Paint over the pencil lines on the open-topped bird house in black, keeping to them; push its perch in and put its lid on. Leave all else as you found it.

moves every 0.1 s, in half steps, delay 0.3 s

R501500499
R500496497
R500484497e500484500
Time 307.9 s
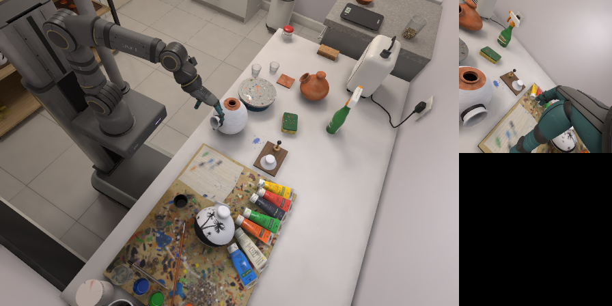C559 R497662387500600500589500454081t513490603i518589604m503590605e396613414

R500468497e500468500
R501450499e500452500
R500440500e500448500
R500438500e500448500
R499444499e500448500
R500448497e500448500
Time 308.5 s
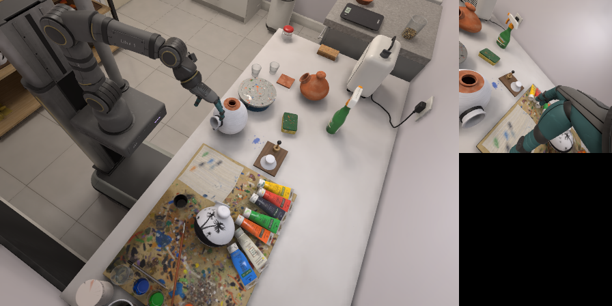C559 R497657387500600500589500454081t513490603i518589604m503590605e396609414

R500446497e500448500
R501448499e500448500
R501450499e500448500
R501450499e500448500
R500452497e500448500
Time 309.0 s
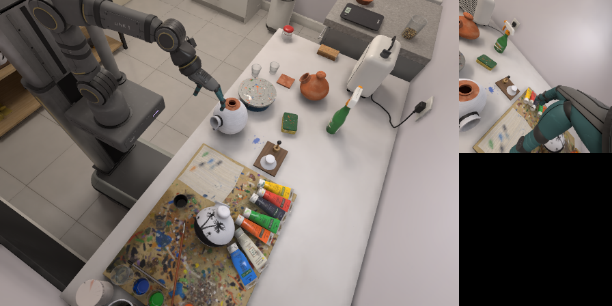C559 R497644387500600500589500454081t513490603i518589604m503590605e396597414

R499462499e500450500
R499478499e500466500
hold
hold
hold
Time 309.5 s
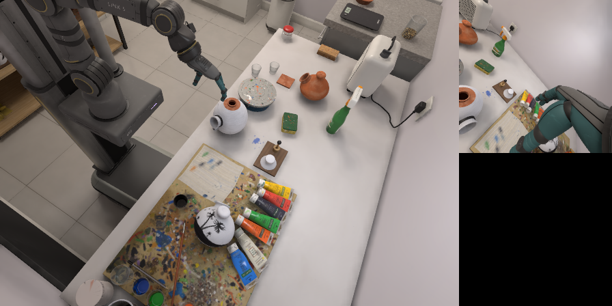C559 R497633387500600500589500454081t513490603i518589604m503590605e396586414

hold
Ri499500500m500489500
Ri497500500m500467492
Ri496500500m501453473
Ri496500500m502461461
Rm502480467
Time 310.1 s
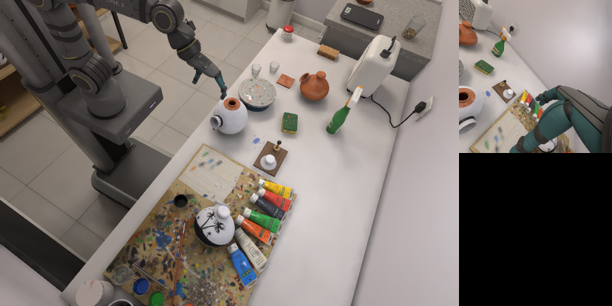C559 R497632387500600500589500454081t513490603i518589604m503587605e396584414

hold
Rm500499493
hold
R500502494t500504501i500495501m500500499
R496506487t500508500i500490497
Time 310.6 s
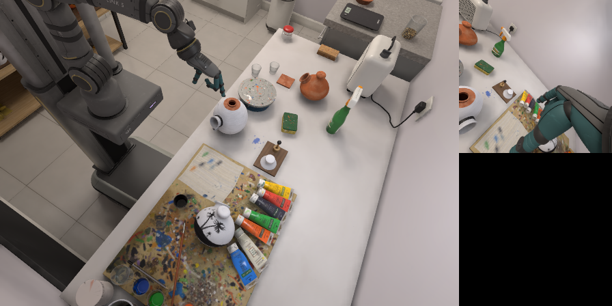C559 R497632387500600500589500454060t513490603i513588604m505537566e396584414

R493516471t500511496i500488491
R486526451t500513490i500491488
R478540431t500512487i500491488
R472550412t500511490i500490494
R469558399t501511495i501490498
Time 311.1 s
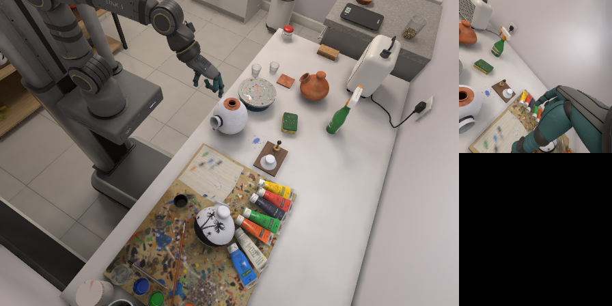C559 R496633386500600500589500454049t513496604i513578605m505537562e395584414

R466562390t501510498i501490499
R466562390t501511500i501495500
R466562390t501508500i501495500
R466562390t499500500i501498499
R466562390t499494500i500499500
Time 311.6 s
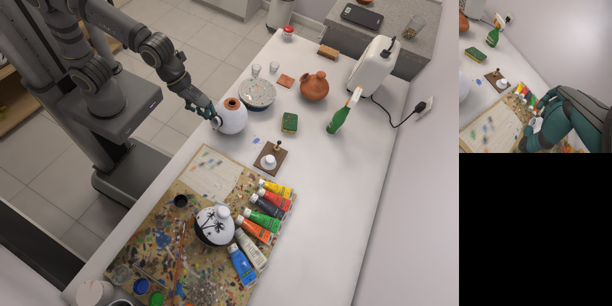C559 R491644367500600500589500454021t514516591i514561592m505537562e397584412

R465562392t500499499i500498500
R465562392t501503499
R466560396
R471554405500500500500t500502499i500498499
R476544422t500507498i501492497m500500498
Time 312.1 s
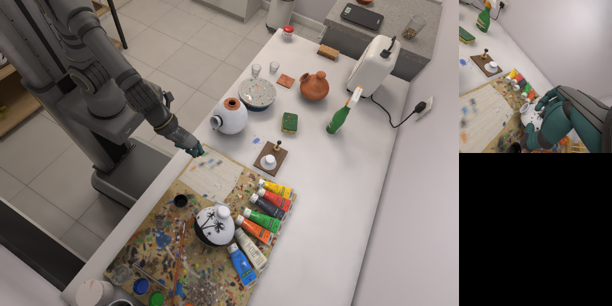C559 R483658343500600500589500454016t513518591i515557591m505537562e407585405

R482532444t500502500i500500501m500500501
R489520467t500503500i500498500m500500499
R497508484t500498501i499504501m500500501
R500502494
hold
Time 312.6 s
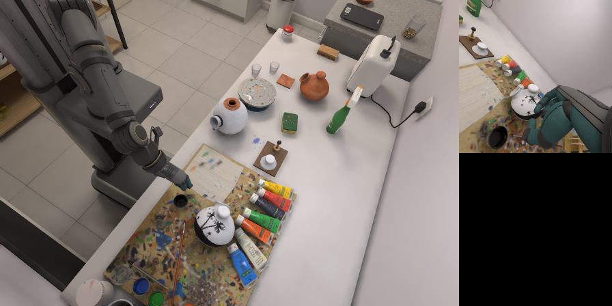C559 R477669324500600501589500454005t514526589i515551590m505536561e417589394

R500500500
hold
B499497500
B497487498
B494472496
B491457494
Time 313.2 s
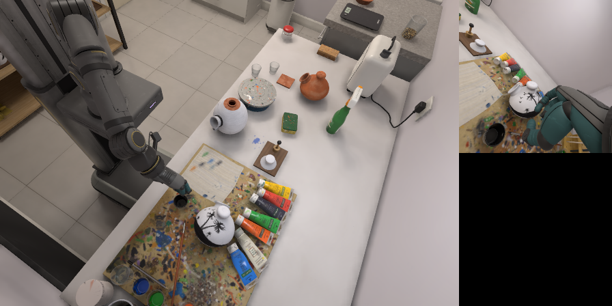C559 R477671322500600500589500454009t514524590i515555591m505536562e418590393

B489448494
B488445493
B489450494
B492461495
B495477497
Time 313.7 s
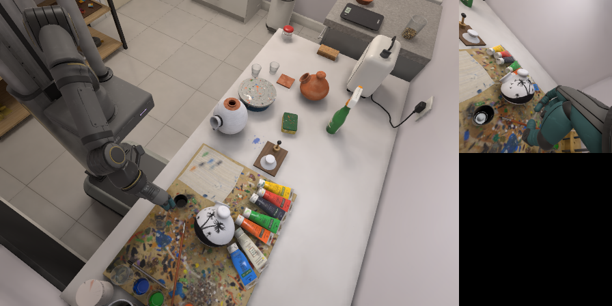C559 R465671308500600500588500453009t514524590i514555591m505536562e407590380

hold
hold
hold
hold
hold
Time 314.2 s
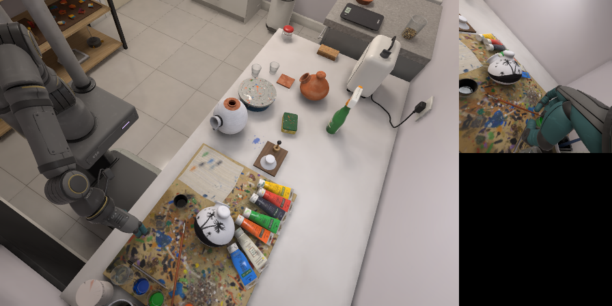C559 R452671293500600501587500451009t514524590i514555591m505536562e395590366

hold
hold
R506506495500498500500
R512516489500494500500
R527532479500488500500
R537546469500484500500
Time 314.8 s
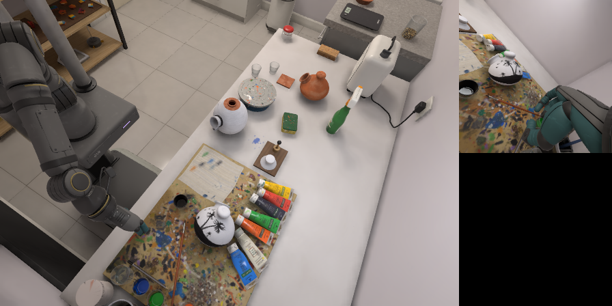C559 R452671294500600500587500451009t514524590i514555591m505536562e395590366

R552562459500478500500
R561574451500472500500
R568582447499470499500
R568586444499470499500
R565588447499470499500
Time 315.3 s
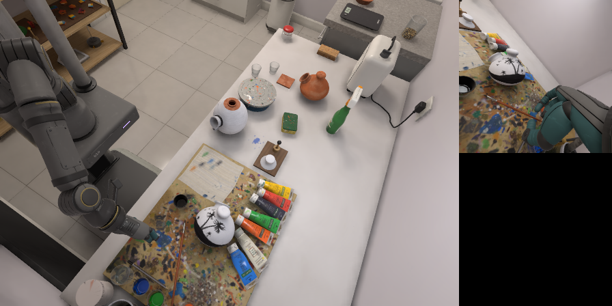C559 R457676290500600500591500458009t514524590i514555591m505536562e401596359

R558592454499474499500
R541590468499482499500
R522584483499490499500
R507564493
R501542499
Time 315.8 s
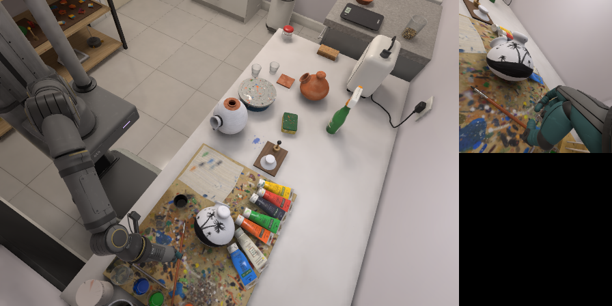C559 R473697278499600500598501481009t514524590i514555591m505536562e411617341

R500520500
hold
R500502500
hold
hold
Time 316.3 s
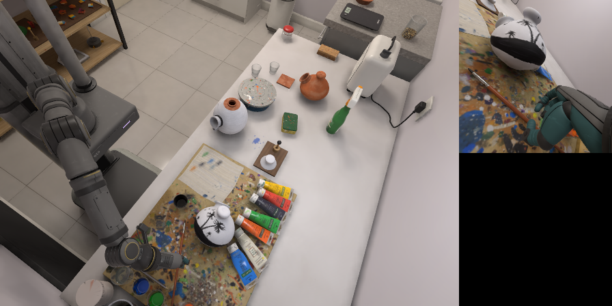C559 R476710276500600500599500486009t514524590i514555591m505536562e413629337

hold
R501502499
R504504499
R504508499
R504508499
R504510499
R504510499
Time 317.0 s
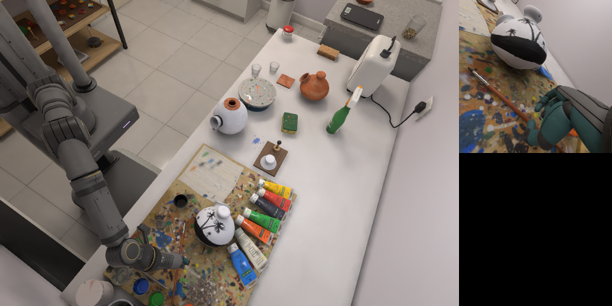C559 R476711276500600500599500486009t514524590i514555591m505536562e413629336

R506510497
R504508499
R504510499
R503510500
R500512500
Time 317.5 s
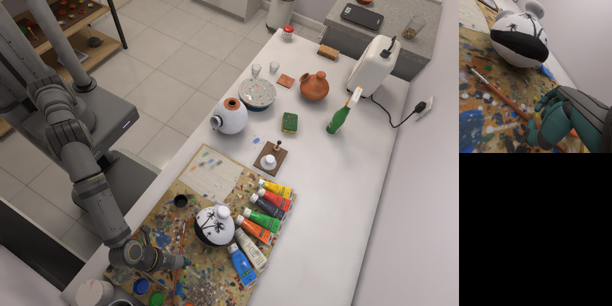C559 R477713275500600500599500486009t514524590i514555591m505536562e414632336

R500512500
R500512500
R500510500
R500510500
R499508501
